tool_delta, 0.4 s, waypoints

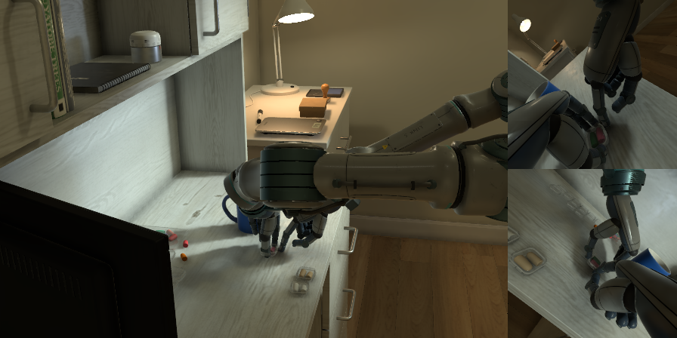R 103 634 1191, 0 100 0, -97 0 23, 0, tips 33 78 94, 29 110 116, 5 29 74, -8 26 69, -19 28 65. L 14 624 1190, 0 100 3, -25 3 -97, 30, tips 15 -23 121, 21 -68 123, 4 -68 123, -12 -83 121, -26 -85 105. Camera 1390, -1 35 94, 100 3 0

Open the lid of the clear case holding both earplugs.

R501502499500500500500t500500500i500500500m500500501r500500500l501500500 L500500500500500500485t502481494i499513497m501508497r500500500l500500500
